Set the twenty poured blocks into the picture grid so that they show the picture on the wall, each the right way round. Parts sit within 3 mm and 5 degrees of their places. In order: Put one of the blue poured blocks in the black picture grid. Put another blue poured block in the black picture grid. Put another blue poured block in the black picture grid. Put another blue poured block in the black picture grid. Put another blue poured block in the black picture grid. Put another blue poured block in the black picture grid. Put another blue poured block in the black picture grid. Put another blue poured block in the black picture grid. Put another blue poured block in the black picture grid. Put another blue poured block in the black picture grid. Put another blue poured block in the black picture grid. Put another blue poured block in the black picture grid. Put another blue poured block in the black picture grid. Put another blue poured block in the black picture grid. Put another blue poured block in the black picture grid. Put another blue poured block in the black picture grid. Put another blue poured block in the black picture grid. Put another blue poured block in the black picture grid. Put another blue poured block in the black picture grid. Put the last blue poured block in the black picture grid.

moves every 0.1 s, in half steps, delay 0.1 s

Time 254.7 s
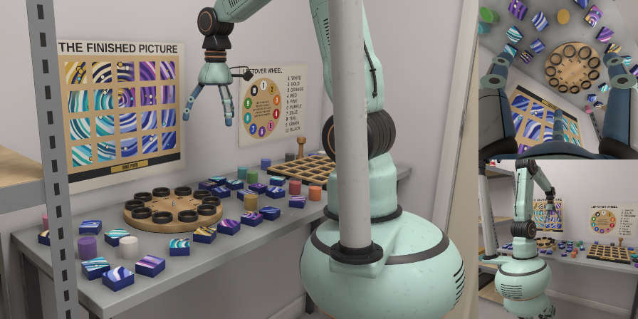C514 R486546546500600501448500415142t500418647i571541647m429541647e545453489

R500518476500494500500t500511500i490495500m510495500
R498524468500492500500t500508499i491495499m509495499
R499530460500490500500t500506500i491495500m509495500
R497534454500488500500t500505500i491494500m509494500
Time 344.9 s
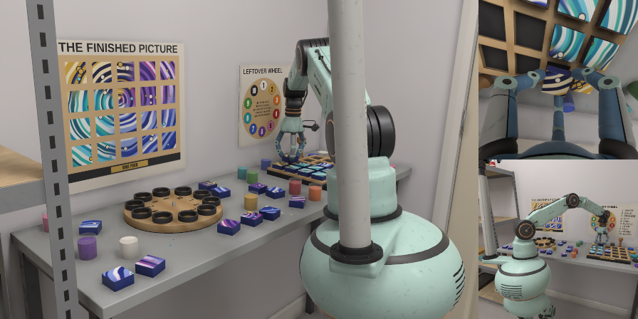C514 R553595640500600500414500449049t500469646i529516647m472517646e556505558

hold
R500506500500498500500t500506498i490495497m509496498
R502514502500494500500t500510496i484492494m514492495
R502516502t500512496i482491493m517491494
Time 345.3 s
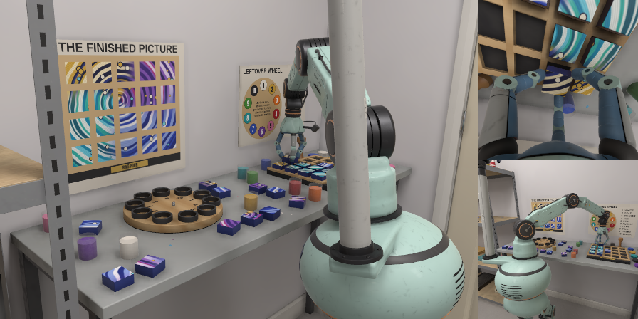C514 R553597640500600500415500448048t500470646i528516646m472517646e556505558

R502514500i482491493
R500512498
R500512500t500508498i486493496m513494496
R500510500t500503499i495498499m505498499
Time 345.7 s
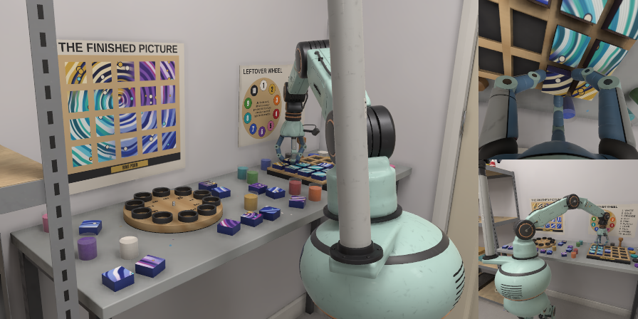C514 R554600640500600500415500447047t500470646i528516646m472516646e556507559

R500506500t500499500i501501500m499501500
Rt500497500i503502500m497502500
Rt500497500
hold
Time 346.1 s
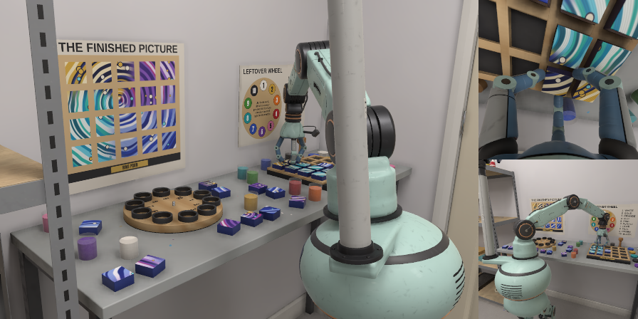C514 R554600640500600500415500447054t500466646i531518646m469518646e556507559

Rt500498500
R500498500
R500484500
R498468498t500497500i502501500m498501500
R490462492500504500500t500497500i503501500
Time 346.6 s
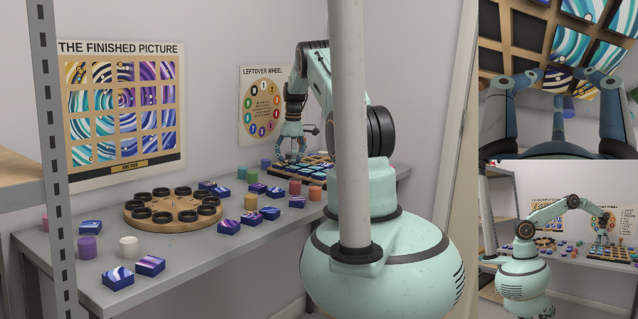C514 R554597640500600500415500447056t500465646i531518646m469518646e556505558

R480466479500506500500t500497500m498501500
R462478458500512500500
R444492441500516500500
R429498424500520500500
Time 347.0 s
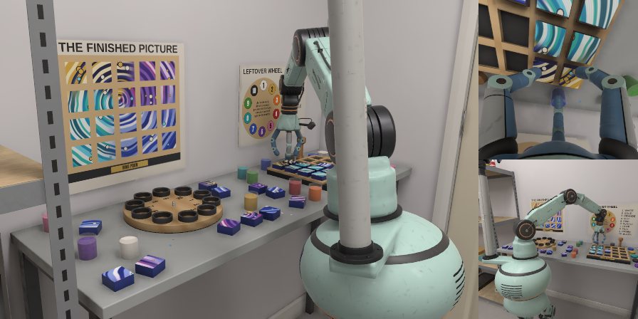C514 R546592632500600500411500454061t500462646i534519646m467519646e552495552

R419500415500522500500
R416498412498522498500
R416498410498522498500
R416500412498522500500t500499500
